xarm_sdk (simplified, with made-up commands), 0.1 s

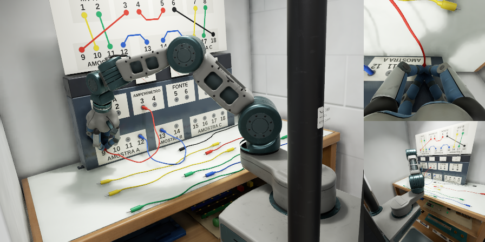R 668 286 94, 44 1 -90, 63 71 31, 3, tips 0 -13 157, 12 0 158, 0 9 155, -9 0 155. Base. Camera -341 549 441, 83 -49 -28, -53 -84 -10
arm.set_servo_cartesian([668.4, 286.1, 93.9, 161.0, 17.7, 132.3])
arm.set_gripper_position(14)
arm.move_thumb(0.0, -13.1, 157.0)
arm.move_index(11.9, 0.0, 157.5)
arm.move_middle(0.0, 8.6, 155.1)
arm.move_ring(-8.5, 0.0, 155.1)
base.move(0.0, 0.0, 0.0)

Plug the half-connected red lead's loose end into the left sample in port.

arm.set_servo_cartesian([670.7, 285.4, 93.8, 160.2, 18.4, 132.1])
arm.set_gripper_position(0)
arm.move_thumb(0.0, 10.5, 142.3)
arm.move_index(-23.3, 0.0, 131.4)
arm.move_middle(0.0, -20.8, 133.0)
arm.move_ring(21.4, 0.0, 132.7)
